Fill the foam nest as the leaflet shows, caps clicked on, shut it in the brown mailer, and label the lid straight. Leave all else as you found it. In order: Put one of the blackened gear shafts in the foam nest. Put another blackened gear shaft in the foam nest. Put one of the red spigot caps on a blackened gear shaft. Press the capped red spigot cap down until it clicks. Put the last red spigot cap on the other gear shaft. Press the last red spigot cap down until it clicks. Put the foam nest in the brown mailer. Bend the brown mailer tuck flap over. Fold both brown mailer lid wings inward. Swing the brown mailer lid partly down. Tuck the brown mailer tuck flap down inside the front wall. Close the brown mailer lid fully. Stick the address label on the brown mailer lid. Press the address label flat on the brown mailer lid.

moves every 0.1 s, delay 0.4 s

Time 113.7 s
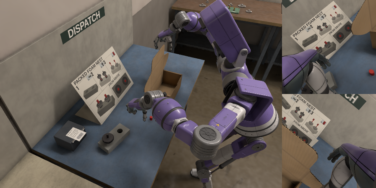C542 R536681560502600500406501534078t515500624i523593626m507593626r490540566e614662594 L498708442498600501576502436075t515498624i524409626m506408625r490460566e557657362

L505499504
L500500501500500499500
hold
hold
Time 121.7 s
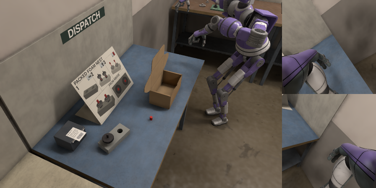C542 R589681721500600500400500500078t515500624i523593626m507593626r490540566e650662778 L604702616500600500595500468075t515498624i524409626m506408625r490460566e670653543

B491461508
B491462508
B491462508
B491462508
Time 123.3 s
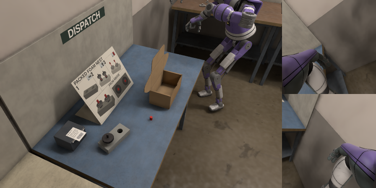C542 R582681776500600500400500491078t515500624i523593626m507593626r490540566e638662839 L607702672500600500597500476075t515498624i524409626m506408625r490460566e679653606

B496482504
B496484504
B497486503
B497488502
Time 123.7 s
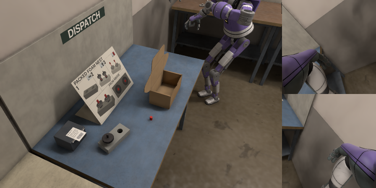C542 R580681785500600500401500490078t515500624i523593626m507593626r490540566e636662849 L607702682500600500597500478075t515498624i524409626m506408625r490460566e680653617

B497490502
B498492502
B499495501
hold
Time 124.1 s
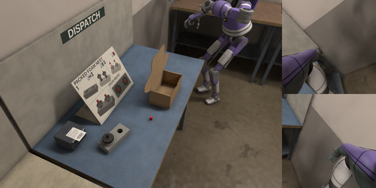C542 R579681790500600500401500489078t515500624i523593626m507593626r490540566e634662856 L607702687500600500598500479075t515498624i524409626m506408625r490460566e681653624

hold
hold
hold
hold
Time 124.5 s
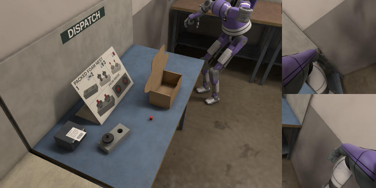C542 R579681793500600500401500488078t515500624i523593626m507593626r490540566e633662859 L607702690500600500598500479075t515498624i524409626m506408625r490460566e681653628

hold
Rt500499500i499502500m499496499
Rt500496500i497506500m498480492
Rt500491500i494510499m499458474
Rt500490499i493510498m500458458
Rt501492498i498506498m499473463
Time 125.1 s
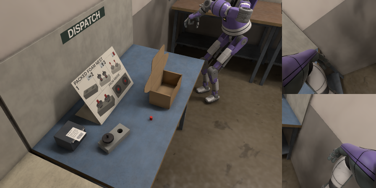C542 R579681793500600500401500488078t515500624i523593626m507593626r490540566e633662859 L607702690500600500598500479075t515498624i524409626m506408625r490460566e681653628

Rt501496499i498504499m500490479
Ri498501499m501498494
Rm501499494
Rm501500495
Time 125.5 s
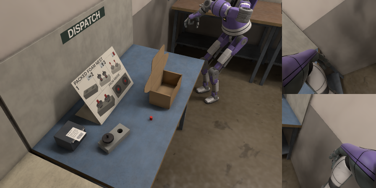C542 R579681793500600500401500488071t515491624i519602625m506553600r490540566e633662859 L607702690500600500598500479075t515498624i524409626m506408625r490460566e681653628

Rm500500496
hold
hold
hold
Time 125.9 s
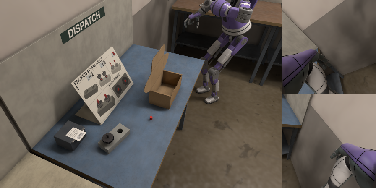C542 R579681793500600500401500488072t515487623i516605624m506543578r490540566e633662859 L607702690500600500598500479075t515498624i524409626m506408625r490460566e681653628

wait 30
R502522503502503498500t500502501i500494502
R504545506504505496500t500507501i500488502
R505552508505506496500t500512502
R505552508505506496500t500511501
R505553507505506495500t500508502i500491501m500500499r500500499
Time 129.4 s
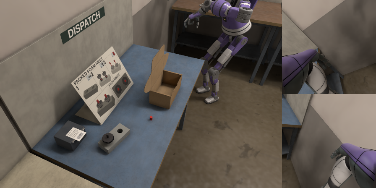C542 R579682793500600500401500489072t515487623i515606623m506543575r490540566e633662859 L607702690500600500598500479075t515498624i524409626m506408625r490460566e681653628

R505551507505506495500t500495499i499500500m500500499r500501500
R506551507505506496500t500498499m501500500
R508552506505506496500m500500501
R510552506505505496500t499503500i500501500
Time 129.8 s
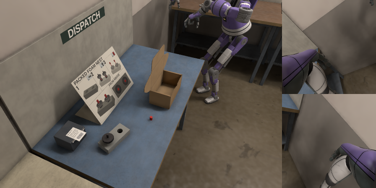C542 R581705797508599508400508498053t515500625i515593625m506543575r490540566e636664861 L607702690500600500598500479075t515498624i524409626m506408625r490460566e681653628

R510551506505505496500t500513502i501486501m500500499r500500498
R512550505504505497500t500502500i501500500m500500499r500499500
R513551504504505497500t500508500i500493500m500500498r500500499
R514551504504505496500t500495499i500508499m500500501r500500501e492520491
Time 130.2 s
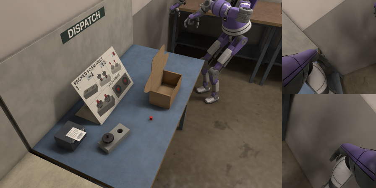C542 R585728800516598514401515508055t515498624i515593625m506543574r490541566e634668860 L607702690500600500598500479075t515498624i524409626m506408625r490460566e681653628

R516551504504505496500m500500501
R516548503504505497500
R518549503504505497500
R518549503504504497500
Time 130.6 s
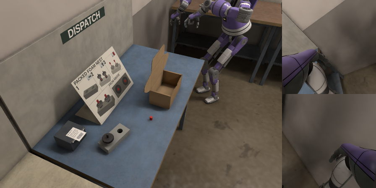C542 R590751802523596519403520517044t515506625i515587626m506544573r490540565e632677857 L607702690500600500598500479075t515498624i524409626m506408625r490460566e681653628

R519548502504504497500
R520548502504504497500
R520549502503504497500e500526484
R520549502503504497500e501526483
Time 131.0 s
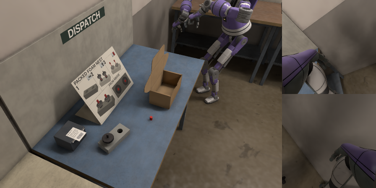C542 R598773804529593523406523525052t515501625i515593625m506544574r490541566e630687852 L607702690500600500598500479075t515498624i524409626m506408625r490460566e681653628

R520549502503504497500e504528481
R520548502503504497500e506529480
R520548502504504498500e507529478
R521549502504504498500e508529476
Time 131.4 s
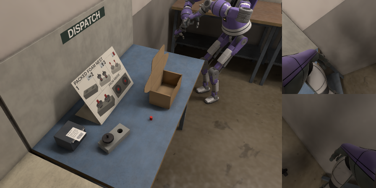C542 R607794805535590526409527532053t515501625i515593625m506544574r490541566e630700846 L607702690500600500598500479075t515498624i524409626m506408625r490460566e681653628

R518544502503504498500
R511526501502503498500
R504507500
hold
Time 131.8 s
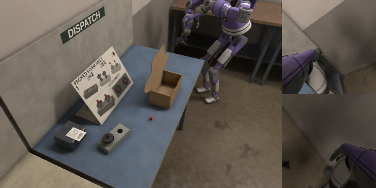C542 R616816806541586528413529540053t515501625i515593625m506544574r490541566e632713837 L607702690500600500598500479075t515498624i524409626m506408625r490460566e681653628

hold
R499500500
R500502500 L500502500
R501505500e505507502 L500506500e498512499
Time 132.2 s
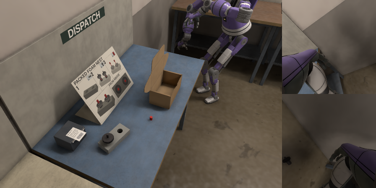C542 R620825806545585529415530544053t515501625i515593625m506544574r490541566e634720830 L607702690500600500598500479075t515498624i524409626m506408625r490460566e681653628

R501509501e508512504 L500509500e497521498
R501512501e507516504 L501512500e497524498
R500514500e506517503 L500514500e497524498
R501517500e506520503 L500518500500500499500e497526498
R500519500e506523502 L500520500e497529498
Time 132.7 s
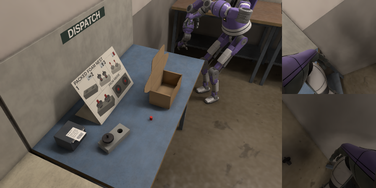C542 R620826806544585529415530543053t515501625i515593625m506544574r490541566e635721830 L607703690500600500598500479075t515498624i524409626m506408625r490460566e681655627

R500522500e506525501 L500523500e497531498
R500526500e506526498 L500526500e498533498
R500524500e506524498 L500524500e498530499
R501522499e505523499 L500521500e498527499
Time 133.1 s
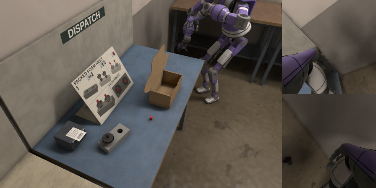C542 R621833807545585529415530544053t515501625i515593625m506544574r490541566e638729831 L607710690500600500598500479075t515498624i524409626m506408625r490460566e679666627

R500520500e504522500 L500520500e498525499
R499520500e503521500 L500521500e498526499
R500520500e503521500 L499520500e498525499
R500521500e503522500 L500521500e498525499
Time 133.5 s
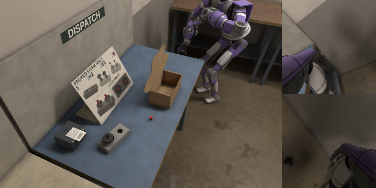C542 R621843807545585529415530544053t515501625i515593625m506544574r490541566e641740831 L607721690501600500598499479075t515498624i524409626m506408625r490460566e678680626

R500521500e503522500 L500521500e498525499
R500522500e503522499 L500522500e498527499
R500520500e503521499 L500520500e498525499
R500519500e502520500 L500519500e498523499
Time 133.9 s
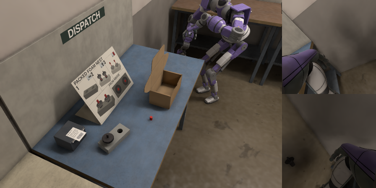C542 R621853807545585529415530544053t515501625i515593625m506544574r490541566e643750831 L607730690501600500598499479075t515498624i524409626m506408625r490460566e677691625

R500518500e502520500 L499518500e497522499
R500519500e502520500 L499519500e497523499
R500520499e502521500 L500520500e497524499
R499520500e502521500 L500520500e497524498
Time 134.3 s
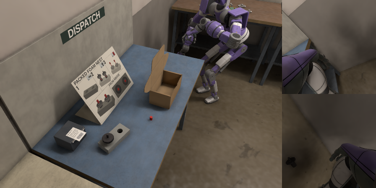C542 R621862807544585529415530544053t515501625i515593625m506544574r490541566e644759830 L607740690501600500598499479075t515498624i524409626m506408625r490460566e676703625

R500520500500500499500e502521500 L500520500e497525498
R500519500e501520501 L500519500e497524498
R500521500e502522500 L500522500e497526498
R500521500e502522501 L500521500e496526498
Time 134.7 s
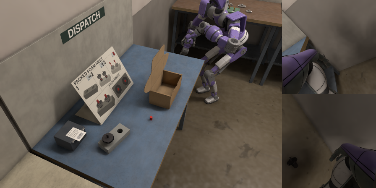C542 R621870807544585529415530543053t515501625i515593625m506544574r490541566e645768830 L607748690501600500598499479075t515498624i524409626m506408625r490460566e675713624

R500522500e501523501 L500522500e496527498
R500521500e501522501 L499521500e495526498
R500520500e501521501 L500520500e495526498
R500519500e501520502 L500518500e495524498
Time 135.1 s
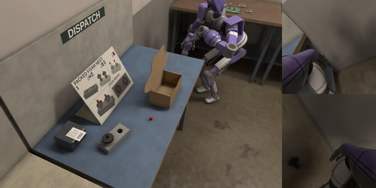C542 R621879807545584529415531544053t515501625i515593625m506544574r490541566e645778830 L607757690501600500598499479075t515498624i524409626m506408625r490460566e673724624

R500520500e502522501 L500521500e495525498
R500521500e502522501 L499521500e495526498
R500520500e501521501 L500520500e494526498
R499519500e501521501 L499521500e494525498
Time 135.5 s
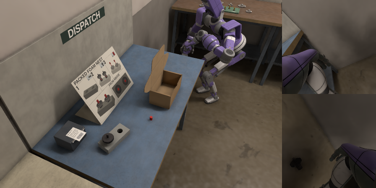C542 R621889807545584529415531544053t515501625i515593625m506544574r490541566e646788831 L607766690501600500598499479075t515498624i524409626m506408625r490460566e671735623

R500520500e502521501 L498524500501500499500e494525498
R500520500e502522501 L497526499501500498500e494526498
R499519500e502521501 L497527498e495525498
R499520500500500501500e502521500 L497528499500500498500e495526498
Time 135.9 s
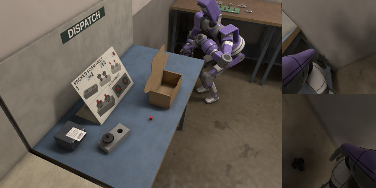C542 R621897807545584529415531544053t515501625i515593625m506544574r490541566e646797831 L607774690501600500598499479075t515498624i524409626m506408625r490460566e669747622

R500519499e502520500 L497525499501500498500e494524498
R500519499e502520500 L496524499e495523498
R499519500e503520500 L496524499500500499500e495522498
R499519500e504520499 L497523499500500498500e495521498
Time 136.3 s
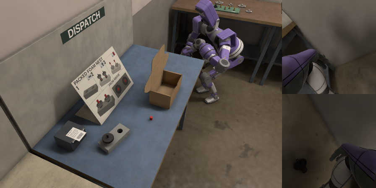C542 R621905807545584529415531544053t515501625i515593625m506544574r490541566e647807831 L606785689502600501598498479075t515498624i524409626m506408625r490460566e666758621

R499519499e505520498 L497521499e495520498
R500518499e505519498 L497517499e496519498
R500515500e505516499 L498513499e496516499
R499512500e506513499 L499510500501500499500e497512499
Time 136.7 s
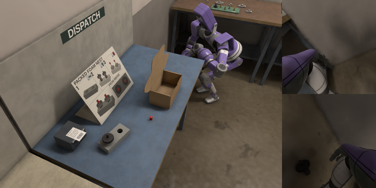C542 R620915807545585529415530544053t515501625i515593625m506544574r490541566e648816831 L604798689505600502598496479075t515498624i524409626m506408625r490460566e664768620

R500509500e508510498 L499507500e498508499
R501506500e508506497 L499504499500500500500
Re506503497
hold
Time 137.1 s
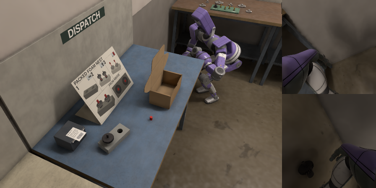C542 R620922806545585529415530544053t515501625i515593625m506544574r490541566e650824831 L603805688506600502598495479075t515498624i524409626m506408625r490460566e662776620

hold
hold
R501516497502499501500
R503531495504498501500
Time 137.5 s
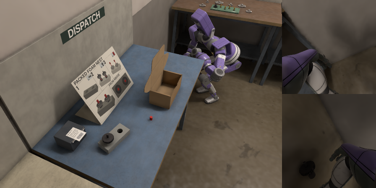C542 R620925806545585529415530544053t515501625i515593625m506544574r490541566e653827829 L603807688506600503598494479075t515498624i524409626m506408625r490460566e661779619

R505536494505498501500
R505534494505498502500
R502519497
R500505499501499501500
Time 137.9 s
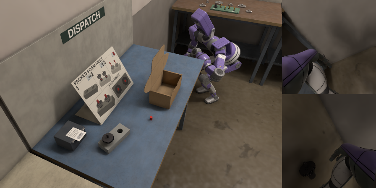C542 R620928806544585530415529543053t515501625i515593625m506544574r490541566e653829827 L603807688506600503598494479075t515498624i524409626m506408625r490460566e661779619

hold
R500500499500500500500
R500502500
R500507500
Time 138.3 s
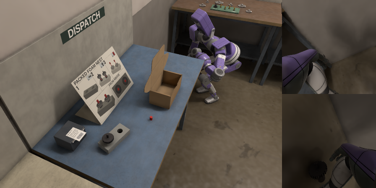C542 R622941804542583537413525543053t515501625i515593625m506544574r490541566e652836815 L603807688507600503598494479075t515498624i524409626m506408625r490460566e661779619

R500513501
R500516501
R500516500
R500516500
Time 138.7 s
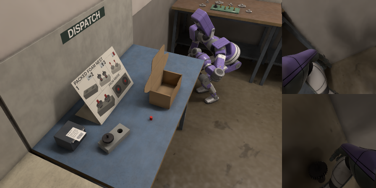C542 R622941804542583537413525543053t515501625i515593625m506544574r490541566e652836814 L603807688506600503598494479075t515498624i524409626m506408625r490460566e661779619

R500515500
R500508500
R500502500
hold
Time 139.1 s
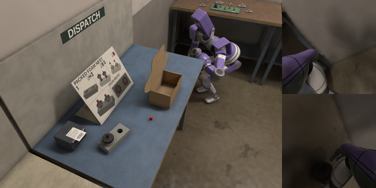C542 R622947804542583537413525543053t515501625i515593625m506544574r490541566e650838809 L603807688507600503598494479075t515498624i524409626m506408625r490460566e661779619

Rt500501500i500497500
Rt500503500i500495500
Ri500495500
Rt500503500i500495500
